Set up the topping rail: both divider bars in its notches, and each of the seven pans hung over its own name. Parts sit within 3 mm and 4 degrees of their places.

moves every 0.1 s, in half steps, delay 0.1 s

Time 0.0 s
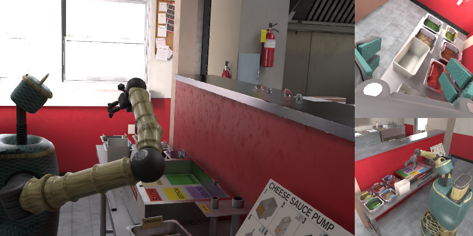C509 R436571718465559573587492548112e478591571

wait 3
Re501496498
hold
Re503494497
R499502502e503492497
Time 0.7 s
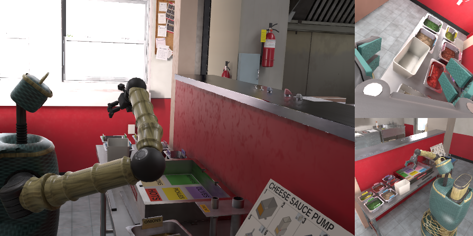C509 R436571718465559573587492548112e478591571

Re502488494
Re502490494
Re504488495
Re504486493
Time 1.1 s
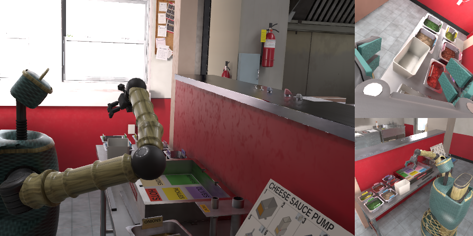C509 R436571718465559573587492548112e479589570

R500502500e504484493
Re504484493
Re504482493
Re504480493
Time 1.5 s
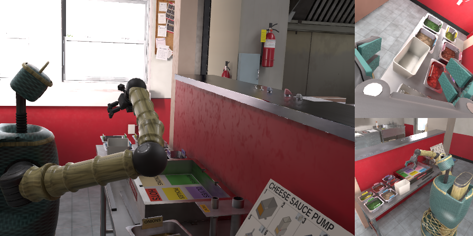C509 R436572718465559573587492548112e480585568

Re504480493
Re504478493
Re502478492
Re502480492
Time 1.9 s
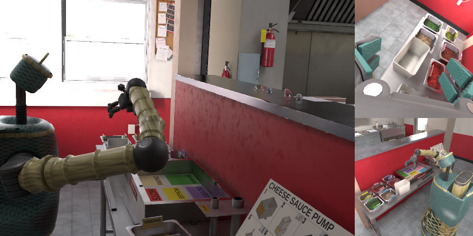C509 R436571718465559573587492548112e480581567

Re504482493
Re504478493
R498500499e502476492
Re502478492
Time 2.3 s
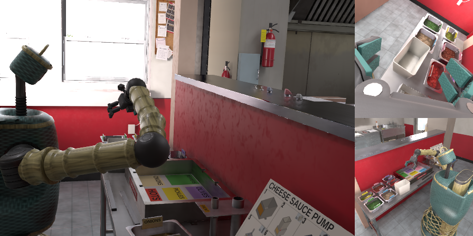C509 R436571718465559573587492548112e481575565

Re504480495
Re504476495
Re502474494
Re502478494
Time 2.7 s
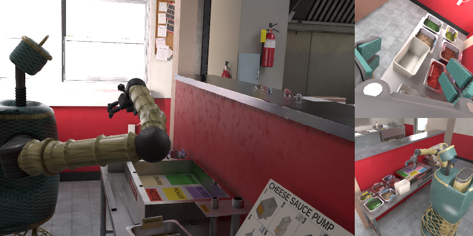C509 R436571718465559573587492548112e482572564

Re503480497
Re504478495
Re502476494
Re501478496
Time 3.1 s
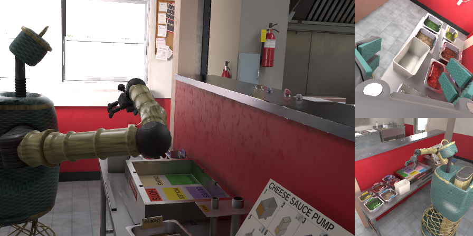C509 R436572718465559573587492548112e482567563

Re501478496
Re501478496
Re503480497
Re503478497
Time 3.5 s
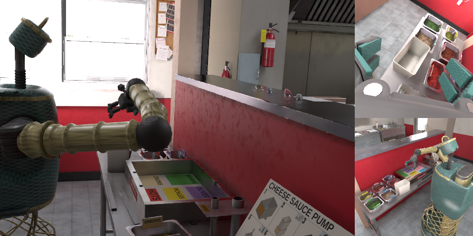C509 R436572718465559573587492548112e483562562

Re501476496
R498500499e501478498
Re501484498
Re501486498
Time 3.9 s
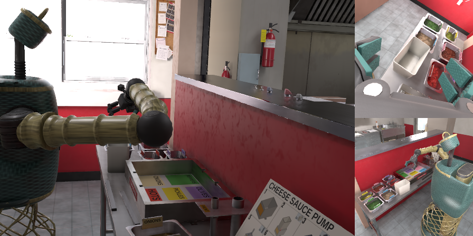C509 R436572718465559573587492548112e483558561

Re500488500
R499498502e501486498
Re501488498
Re501492498
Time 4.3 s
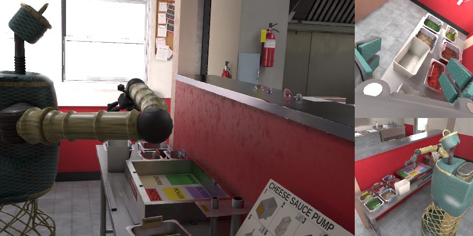C509 R436572718465559573587492548112e483555560

R500498500e501494498
Re501496498
hold
hold
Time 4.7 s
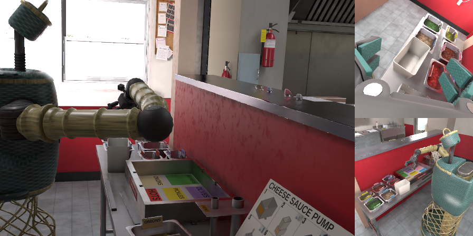C509 R436571718465559573587493548112e483554560

hold
hold
B500500492
B500500477
R499498498 B500500460
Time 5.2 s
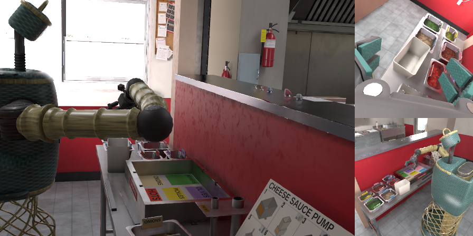C509 R436572718465559573588493548112e482554559

R499498496 B500500446
B500500438
B500500434
R500498500 B500500436
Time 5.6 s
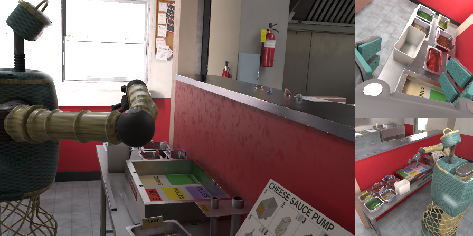C509 R445571701477559577594493534112e467554537

B500500443
B500500456
B500500472
R500502504 B500500488
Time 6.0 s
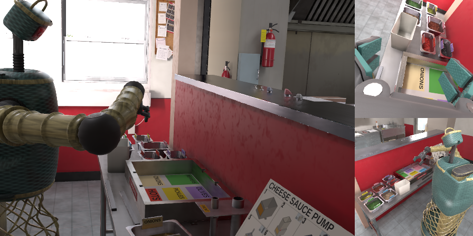C509 R452571680490559580598492518112e446554516

R500502506
hold
hold
R498498500
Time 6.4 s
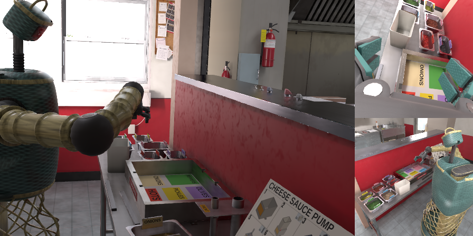C509 R452571678492559580598493516112e443554513

hold
hold
hold
R498502498
R491516491498500500500
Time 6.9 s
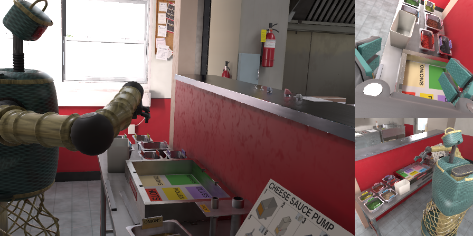C509 R452571678492559580598492516112e443554514

R483534481492500499460
R472556468484498499460
R461574459476496498460
R459586455470496498460
